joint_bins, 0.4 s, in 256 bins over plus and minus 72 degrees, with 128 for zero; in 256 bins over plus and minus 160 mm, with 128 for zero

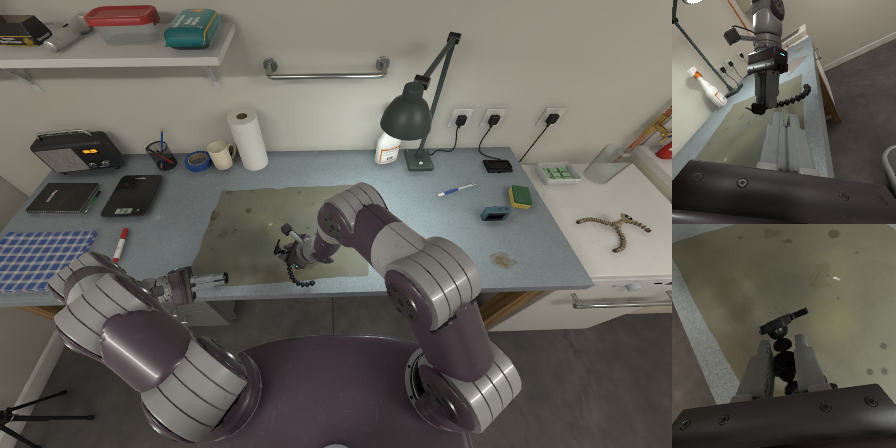R joints -32 46 43 77 144 31 3, 461 146 70, 36 59 -72, 90 -42 12, 26. L joints 55 72 31 56 -132 -97 154, 357 322 112, 22 -97 -12, -75 -9 -65, 5. Torso joints 900. Camera 15 1 846, 58 -2 -81, -3 -100 0

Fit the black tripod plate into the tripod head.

119 129 134 119 138 145 107 1 128 128 128 128 128 128 128 0 128
